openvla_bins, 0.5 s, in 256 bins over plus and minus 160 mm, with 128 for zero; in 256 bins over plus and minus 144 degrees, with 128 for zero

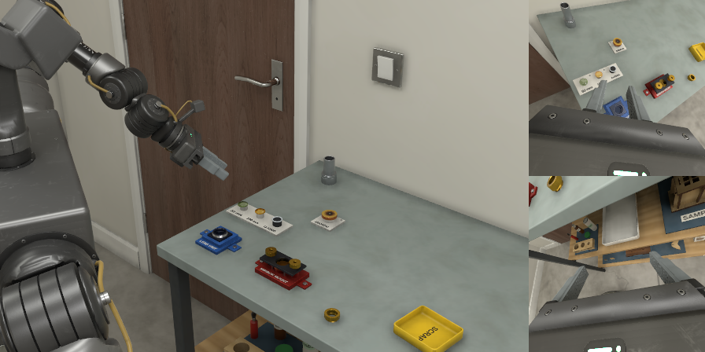R 91 412 1224, 24 27 93, 79 49 -35, 110. L -97 -14 1572, 75 55 38, 13 44 -89, 36. Base. Camera 1699, -2 -89 -46

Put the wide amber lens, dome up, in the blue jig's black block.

128 128 128 128 128 128 255 166 170 181 127 110 123 84 128 128 128
